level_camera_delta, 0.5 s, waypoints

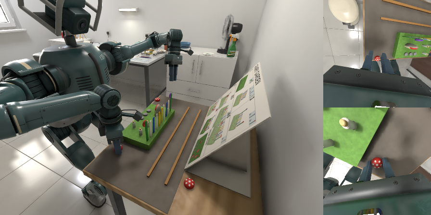R -158 416 385, 0 100 1, 34 1 -94, 31. L 62 300 758, -2 96 -28, -54 -24 -80, 24. Base. Camera 432, 0 54 84, 100 0 0

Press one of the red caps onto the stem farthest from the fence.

R522444544500500500469 L500500500
